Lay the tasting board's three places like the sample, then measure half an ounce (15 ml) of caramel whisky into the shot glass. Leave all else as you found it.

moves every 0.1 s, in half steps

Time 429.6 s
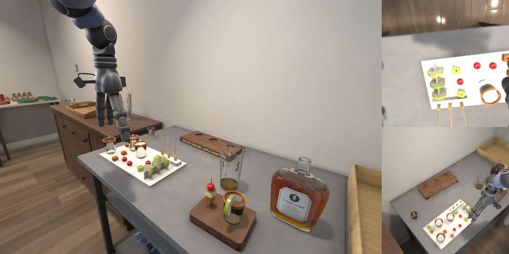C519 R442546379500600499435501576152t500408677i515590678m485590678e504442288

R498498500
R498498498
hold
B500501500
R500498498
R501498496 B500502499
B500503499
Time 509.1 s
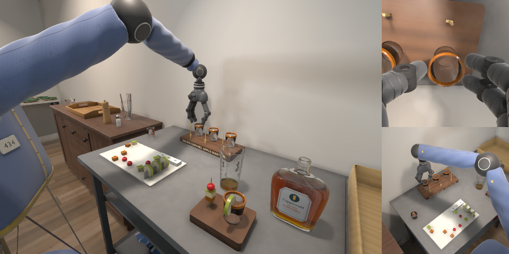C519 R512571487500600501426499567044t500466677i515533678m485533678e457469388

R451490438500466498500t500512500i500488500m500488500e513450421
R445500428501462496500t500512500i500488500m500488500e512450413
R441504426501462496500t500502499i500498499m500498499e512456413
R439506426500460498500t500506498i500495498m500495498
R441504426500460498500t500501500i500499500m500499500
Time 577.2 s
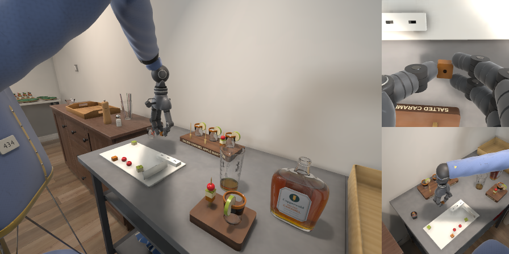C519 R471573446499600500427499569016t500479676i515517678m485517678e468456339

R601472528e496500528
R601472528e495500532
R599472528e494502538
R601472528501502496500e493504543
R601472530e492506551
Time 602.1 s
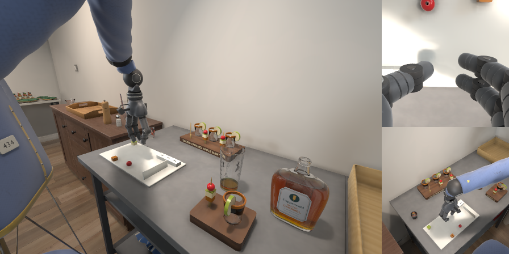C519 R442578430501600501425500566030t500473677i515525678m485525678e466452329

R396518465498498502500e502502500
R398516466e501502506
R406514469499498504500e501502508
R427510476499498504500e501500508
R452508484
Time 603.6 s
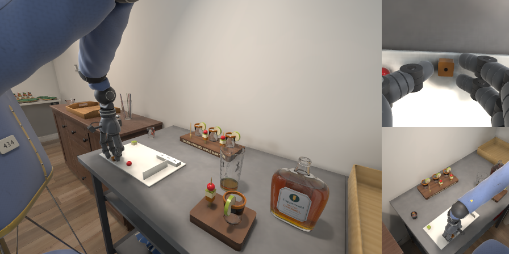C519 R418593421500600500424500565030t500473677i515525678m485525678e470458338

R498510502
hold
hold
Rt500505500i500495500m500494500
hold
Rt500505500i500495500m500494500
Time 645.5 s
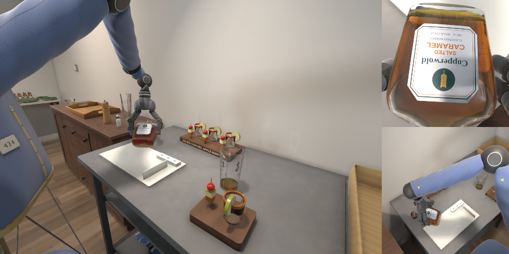C519 R442582466500597475400500501115t500428677i515565678m485567678e445450385

R498496502492500499500
R498494502494500499500e484502522
R498492500494500499500e487500516
Re490500513
R498492500498500500500e493500509
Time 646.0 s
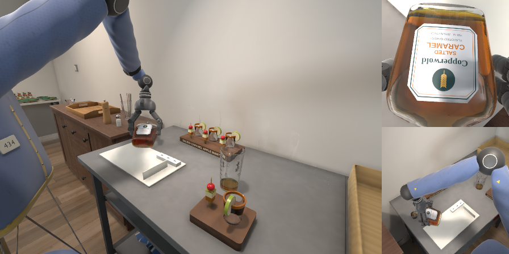C519 R442582466500596471400500501115t500428677i515565678m485567678e443451389

Re495500505
hold
hold
hold
hold
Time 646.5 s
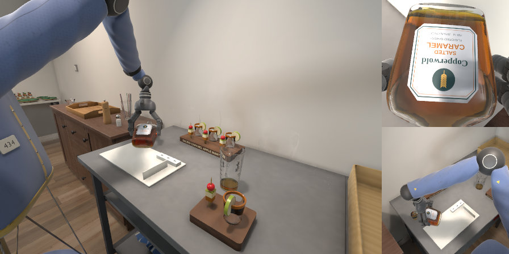C519 R442582466500596471400500501115t500428677i515565678m485567678e442451389

hold
hold
hold
hold
hold
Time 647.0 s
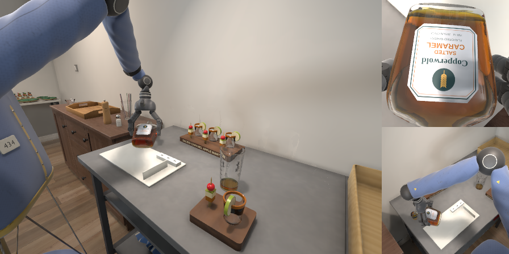C519 R442582466500596471400500501115t500428677i515565678m485567678e442451389

hold
hold
hold
hold
hold
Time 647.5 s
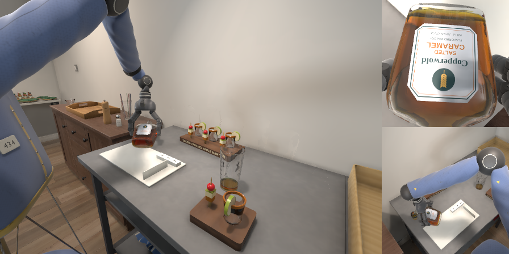C519 R442582466500596471400500501115t500428677i515565678m485567678e442451389

hold
hold
hold
hold
hold
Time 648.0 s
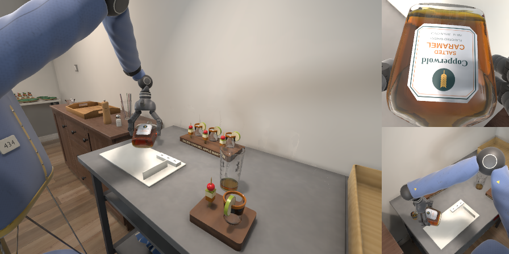C519 R442582466500596471400500501115t500428677i515565678m485567678e442451389

hold
hold
hold
hold
hold
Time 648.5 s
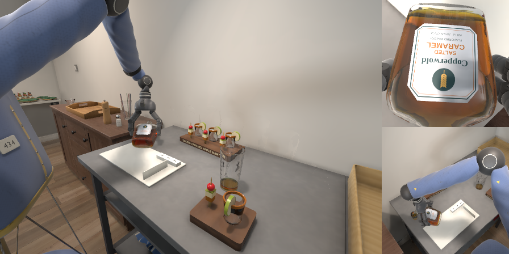C519 R442582466500596471400500501115t500428677i515565678m485567678e442451389

hold
hold
hold
hold
hold
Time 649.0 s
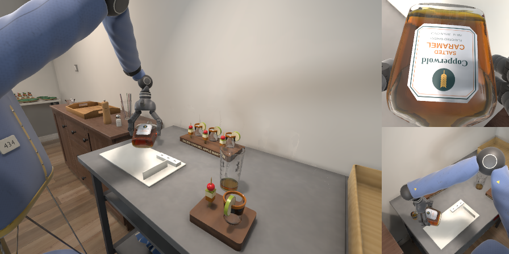C519 R442582466500596471400500501115t500428677i515565678m485567678e442451389

hold
hold
hold
hold
hold
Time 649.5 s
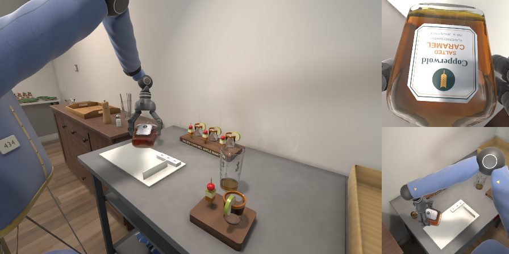C519 R442582466500596471400500501115t500428677i515565678m485567678e442451389

hold
hold
hold
hold
hold
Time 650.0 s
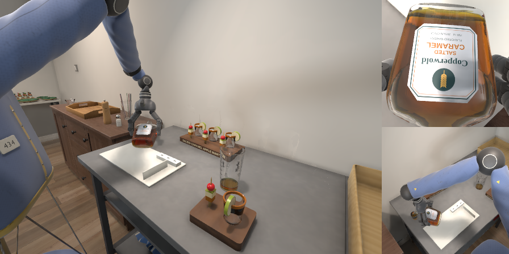C519 R442582466500596471400500501115t500428677i515565678m485567678e442451389

hold
hold
R498488502500500500500
R498484500506500501500
R498480500512500500500
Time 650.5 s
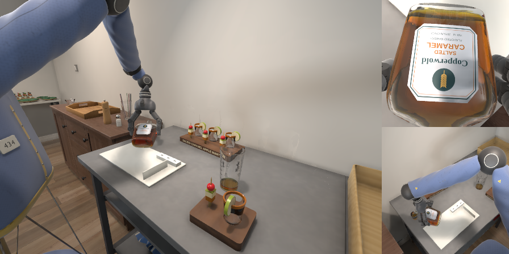C519 R442582466499596474400500501115t500428677i515565678m485567678e443451387

R500478498514500498500
R498478502514500498500e525496457
R498482502512500500500e522498465
R498484502508500501500e514500476
R498486502504500501500e506500487
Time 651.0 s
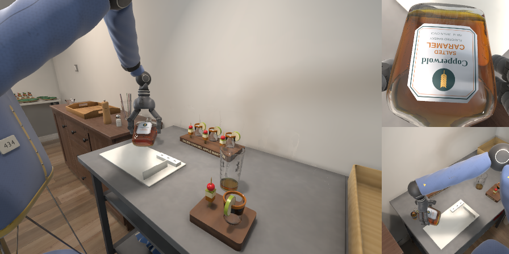C519 R442580467500599484400500501115t500428677i515565678m485567678e450450377

Re500500498
Re498498502
hold
hold
hold
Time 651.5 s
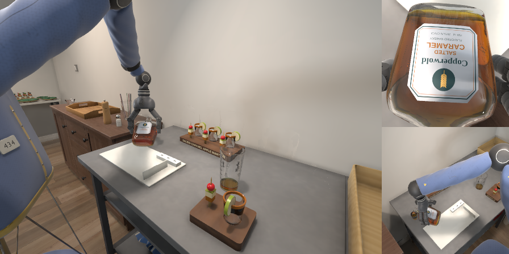C519 R442580467500599484400500501115t500428677i515565678m485567678e450450377

hold
hold
hold
hold
hold
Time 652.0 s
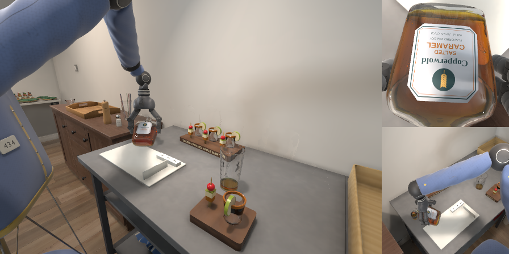C519 R442580467500599484400500501115t500428677i515565678m485567678e450450377

hold
hold
hold
R500482502512500500500e519500467
R499474506525500498500e537502431
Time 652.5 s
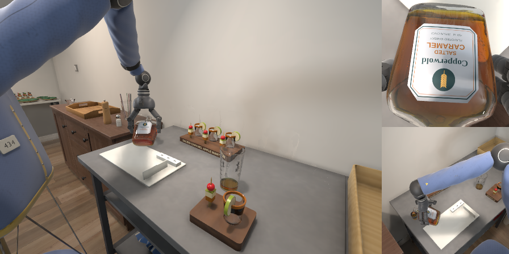C519 R442579467500599490400500501115t500428677i515565678m485567678e451450374

R499470504533502499500e546506416
R497474506533500499500e543510420
R498476510530500501500e542514424
R500478510530500501500e540520427
R511478506528500500500e538520427
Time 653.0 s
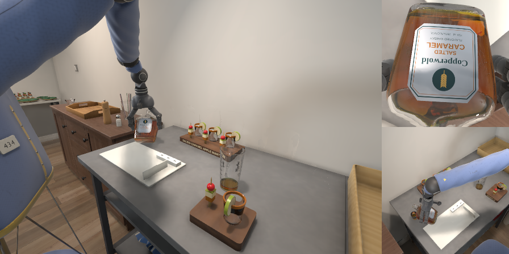C519 R443575470501598518400500501115t500428677i515565678m485567678e462453354

R523480498524500500500e536522427
R536480492526500500500e539528417
R544480489528500500500e542536403
R551476488533500499500e541542397
R551478488533500499500e539548397
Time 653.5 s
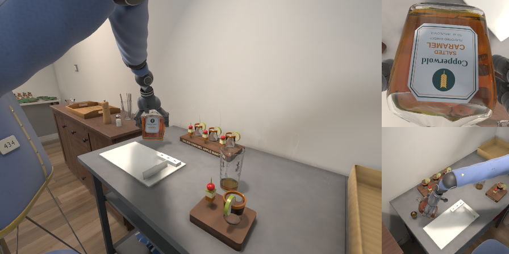C519 R454572468501591542400500501115t500428677i515565678m485567678e472460332

R548478489533500499500e538554399
R548478491533500499500e536560400
R550478490533500499500e532566400
R550478490533500499500e528570401
R548480489533500499500e525574405
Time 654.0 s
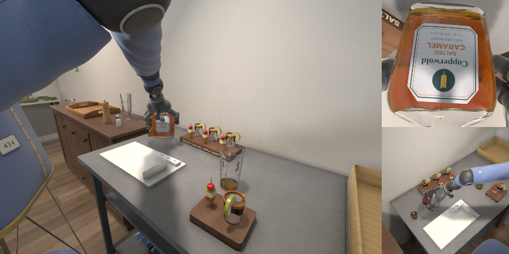C519 R467569467502576565400501502115t500428677i515565678m485567678e480475308

R548480489535500499500e521578408
R546480491533500499500e517578416
R544482491528500500500e514574427
R533484493522500499500e509558445
R523486496518500499500e505544458
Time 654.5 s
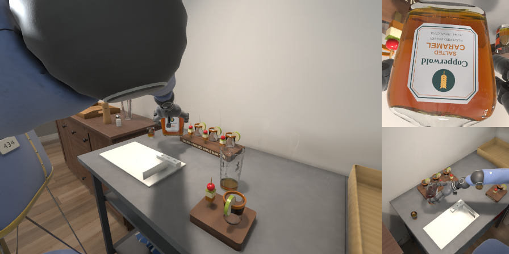C519 R479566465502558581400501502115t500428677i515565678m485567678e484492289

R508488499e502526474
Re502516490
hold
hold
R498492498502500500500
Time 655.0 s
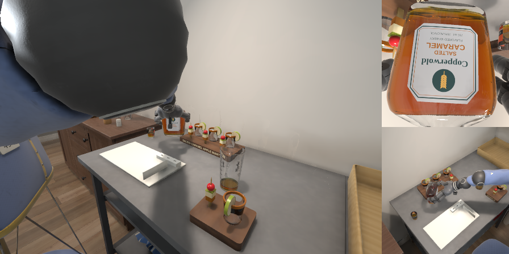C519 R479566465502556583400500502115t500428677i515565678m485567678e484495287

hold
R504486490
R511478480500502498500e490494472
R524468461500506498500e483490457
R537460445502508500500e477494440
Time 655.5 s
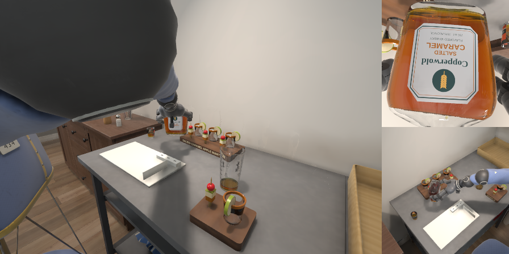C519 R484562459504555583400501504115t500428677i515565678m485567678e482494282

R545454436502510500500e474498433
R547452433500510500500e471494431
R545450432500508498500e468496432
R547452433500510498500e468498432
R547452433500510498500e468500436
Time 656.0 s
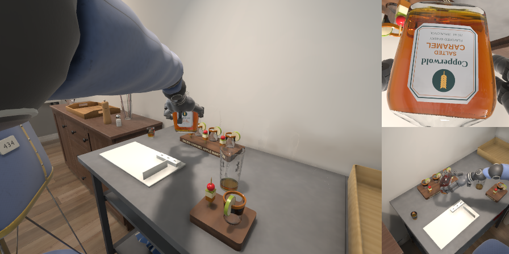C519 R497552441511555583401501513115t500428677i515565678m485567678e475493264

R547450433500510500500e467500438
R549450433500510500500e467502440
R549450433502510500500e467502442
R549452433502510498500e468506448
R547450433500510498500e468504448
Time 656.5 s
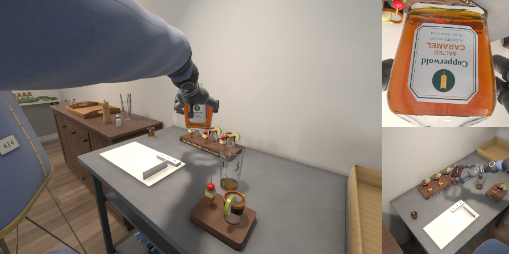C519 R511541423519554582402501522115t500428677i515565678m485567678e466492248

R547452431500510498500e467506452
R550454429500510500500e467506452
R550460429500510500500e470510457
R550462429500510498500e472512459
R552466429500510498500e472514459
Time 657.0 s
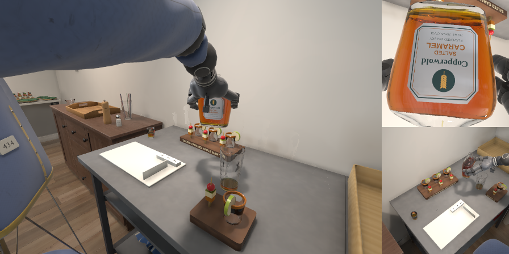C519 R525532404526554580405501530115t500428677i515565678m485567678e458494237

R552472427500510498500e474516461
R552478425500512498500e475518464
R552482425502512500500e475518466
R552486425502510500500e477520468
R552490425500510498500e478520470
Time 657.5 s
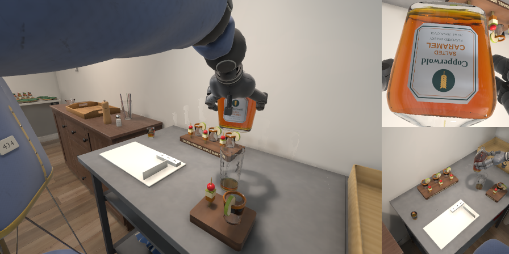C519 R539529384533554578408500538115t500428677i515565678m485567678e451497228

R552492425500510498500e480520473
R552492425500510498500e482520475
R552498425500512498500e482522475
R550508429500512498500e485526477
R547524431500512500500e487526480
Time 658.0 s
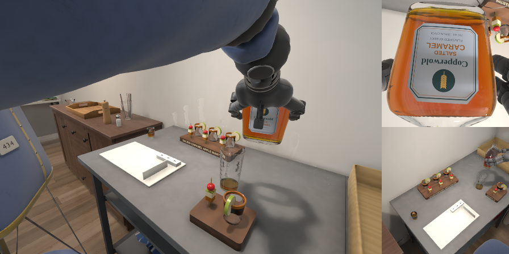C519 R554532365540553574412501547115t500428677i515565678m485567678e446502221

R545538436500512500500e487530478
R539552443500512498500e489534480
R532562452500512498500e489536480
R524568461500512498500e491536482
R519574467500512498500e492536485
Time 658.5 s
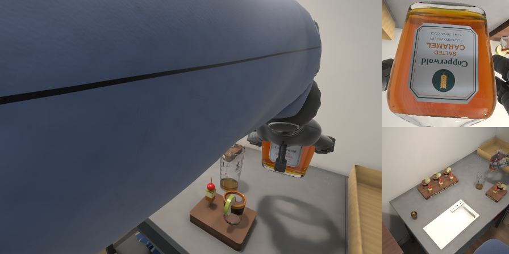C519 R564549351547553570417501556115t500428677i515565678m485567678e443510216

R517580470502512498500e494538487
R514582474502510498500e496536489
R514576476500510498500
R512570476500510500500
R509554479500508500500
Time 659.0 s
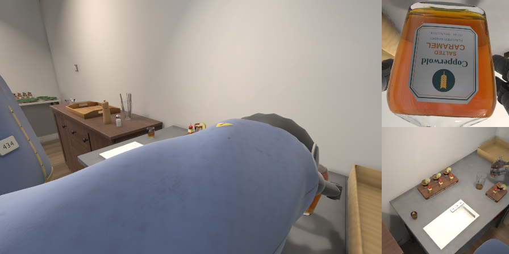C519 R569572344554553566422500563115t500428677i515565678m485567678e442518213

R506536485
R503518492500502498500
R498502498500502498500
hold
hold
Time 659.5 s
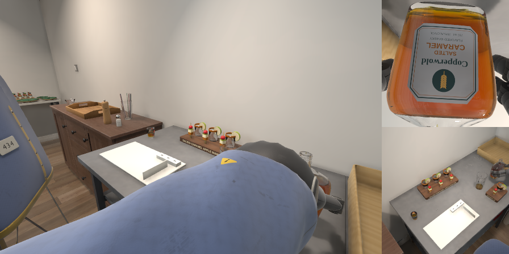C519 R570577343555553565424501564115t500428677i515565678m485567678e442521213

hold
hold
hold
R496488501
hold
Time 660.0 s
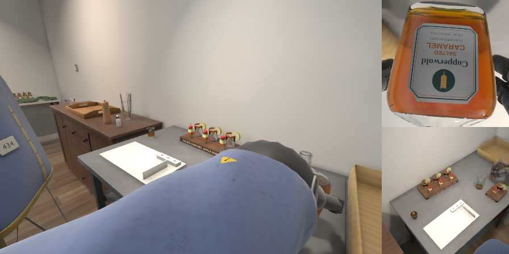C519 R570577343555553565424501564115t500428677i515565678m485567678e442521213

hold
hold
R496498499
R496506499498500500500
R496510499
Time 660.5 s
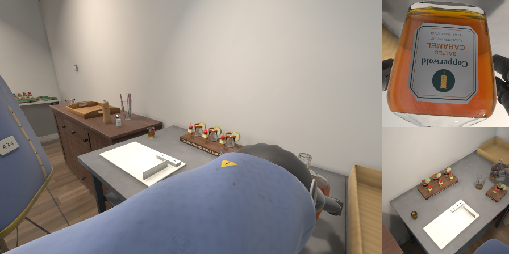C519 R570579343555554564423501564115t500428677i515565678m485567678e442521213

R498506502500500500500
R498504502
R498506502500500500500t500526501i500482500m500480501
Rt500509501i500494500m500493501
R496500499t500499500i500501500m500501500
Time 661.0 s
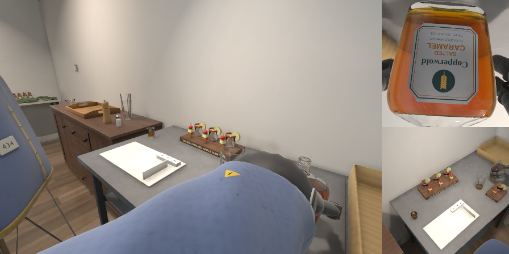C519 R571581343555554564424500564117t500427677i515566678m485568678e443522214

Rt500498500i500502500m500502500
Rt500497500i500503500m500503500
Rt500497500i500504500m500504500
Rt500489500i500513500m500511500
Rt500492500i500514500m500512500
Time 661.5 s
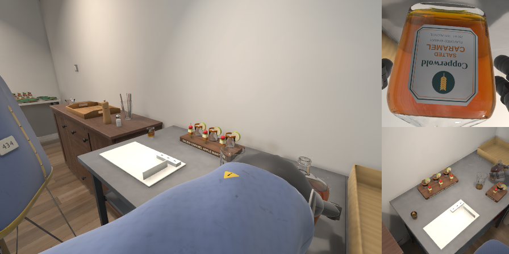C519 R571581343555554564423501564136t500418677i515576678m485577678e443522214

R496498501t500494500
hold
hold
hold
hold
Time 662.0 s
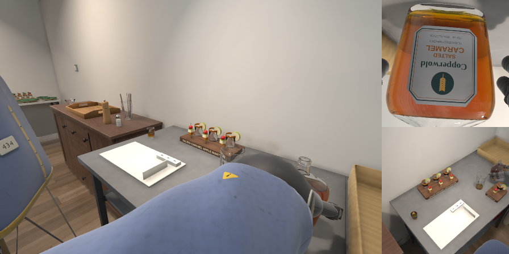C519 R570581343555554564423501564146t500415677i515583678m485583678e443522213

hold
Rt500501500
hold
hold
R486484486t500497500i500503500m500503500e484496487
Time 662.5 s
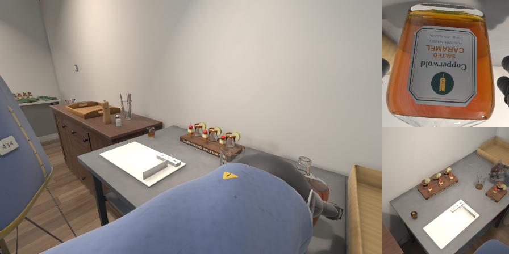C519 R570581343555554564423501564145t500416677i515583678m485583678e443522213

R472470469
R462458460m500502500
R462454460
R462444460
R464436460
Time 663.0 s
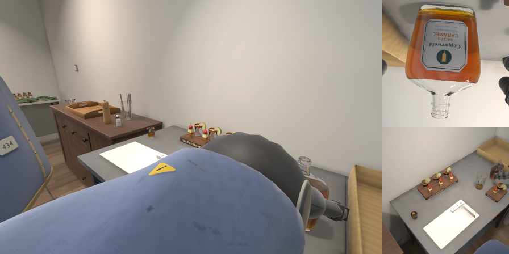C519 R561570332555553564424501565151t500413677i515586678m485586678e432524205

R465432464
R472440471
R484462485
hold
hold
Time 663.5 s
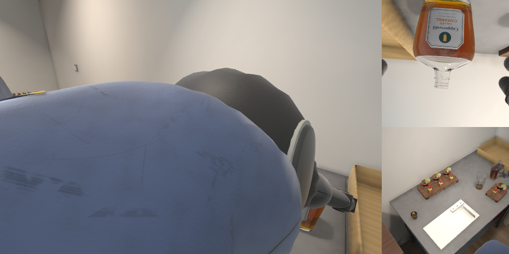C519 R557561327555554564424501564151t500413677i515586678m485586678e426525201

R498496502
hold
hold
R483492520498500502500t500510500i500491500m500491500
R465488541495500505500t500513500i500488500m500488500e513482510
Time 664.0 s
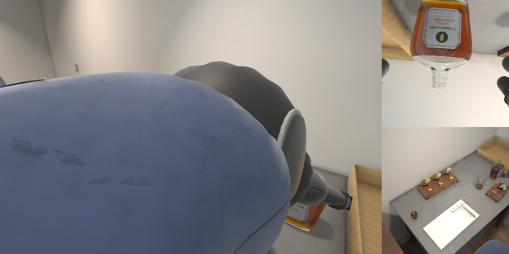C519 R555560329554555564423501564140t500418677i515580678m485581678e427525202

R447482565491502507500t500512500i500488500m500489500e522468518
R435480577489502508500t500507500i500488500m500489500e528458525
R428480584488500510500t500505500i500488500m500489500
R428480584488500512500t500504500i500488500m500489500
R430480586488500512500t500506500i500488500m500489500
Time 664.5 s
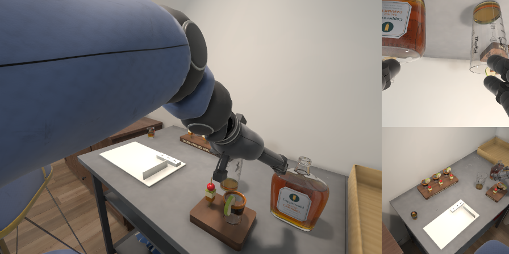C519 R538556349550565557424500565110t500430677i515561678m485563678e435514209

R430478586488500510500t500507500i500488500m500488500e545440550
R428478586488500510500t500509500i500488500m500488500e544432556
R426478585488502512500t500509500i500488500m500488500e545430562
R428480586488502512500t500509500i500489500m500488500e546430568
R427482588488500512500t500509500i500495500m500495500e545430574
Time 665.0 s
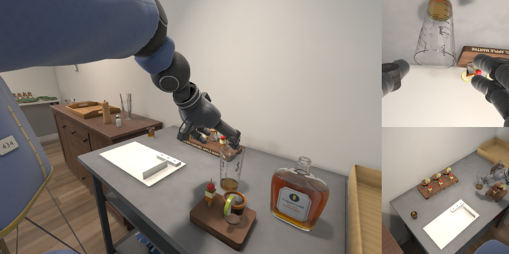C519 R520552371544575550425500567080t500443677i515544678m485545678e447496224

R427480588488500510500t500509500i500496500m500495500e542426582
R428480586488500510500t500510500m500497500e539428587
R428480586488500512500t500501500i500497500e534428590
R428482586488500512500t500510499i500491499m500490499e531428596
R429488588488500510500t500505500i500499500m500499500e530432602
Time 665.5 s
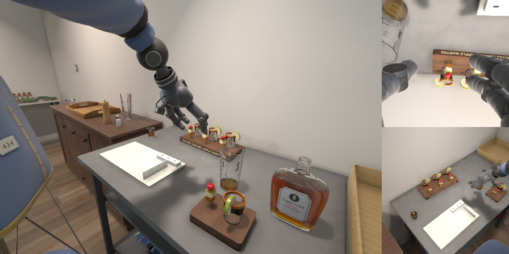C519 R501548394537583541426500567061t500455677i515538678m485538678e457475249

R431492590488500510500i500502500e529438608
R435498593488500512500t500501500e527446614
R437504593488500512500e524452617
R441510594488500512500e524460619
R443516594488500510500e523468621
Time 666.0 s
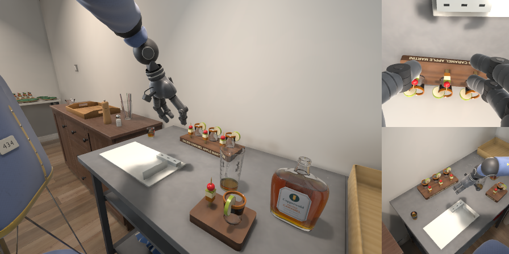C519 R485550418528591531427500568062t500457677i515541678m485541678e463459280

R444522594490502511500e521476623
R444524594490502511500e517484624
R446526595490500511500e514490626
R446528595488500510500e510496625
R446526595488500510500e507498625
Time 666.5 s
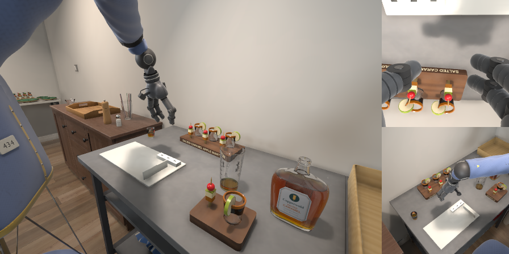C519 R471557442520596521428500569062t500457677i515541678m485541678e467453315

R446526595490500511500e503504624
R446526595490502511500e499508623
R446526595490502511500e493514622
R446526595490500511500e489518622
R446526595490500511500e485520621
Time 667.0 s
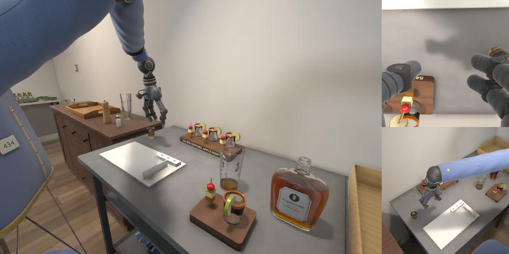C519 R458564467510599511428500570062t500457677i515541678m485541678e465455348

R448528595491500509500e479522620
R449528593491500509500e475526620
R449528591490502511500e471530617
R452524586491502509500
R461518567493500507500
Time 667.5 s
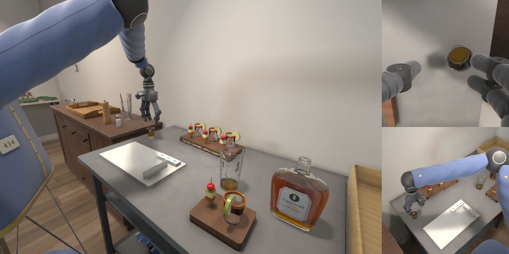C519 R445572490502600501429500570062t500457677i515541678m485541678e457461379

R472512546495500505500
R487504520
R495500505
hold
hold
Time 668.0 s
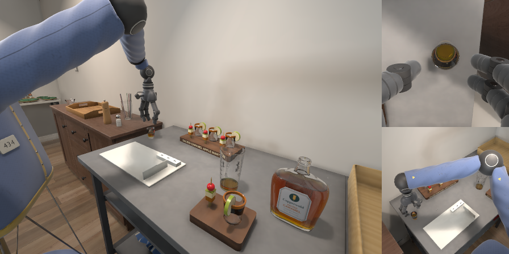C519 R443573494500600500429500571062t500457677i515541678m485541678e455463387

R498498500
hold
R498500500
R498500498
hold
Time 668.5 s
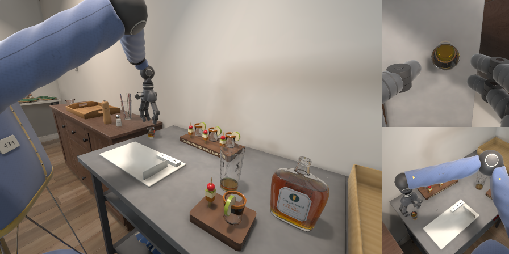C519 R443573494500600500429500571062t500457677i515541678m485541678e455463387

hold
hold
R496522497
R497546495
R498554498
